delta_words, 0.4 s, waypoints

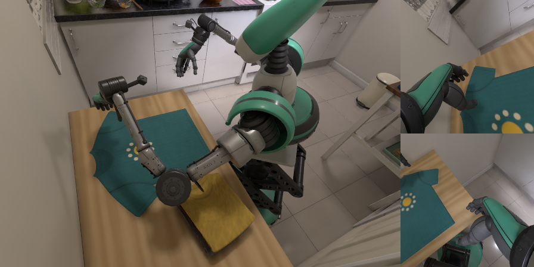R -2 549 821, 11 74 -66, -77 48 41, 80, tips 15 0 125, 21 94 125, 4 95 125, -12 96 122, -28 98 106. L -265 581 564, -1 100 0, 65 0 -76, 65, tips 15 -10 125, 21 -93 126, 4 -87 125, -12 -89 121, -28 -91 109. Base. Camera 1485, 8 76 64, 99 -11 0

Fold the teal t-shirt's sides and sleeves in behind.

R left 4 down 15 near 74 tipaway 2 cw 1 tipright 7 close 7t500502500i500498500m500497500r500496500l500495502 L left 21 down 11 near 22 cw 4 close 1t500504500i500507499r500502500l500502500
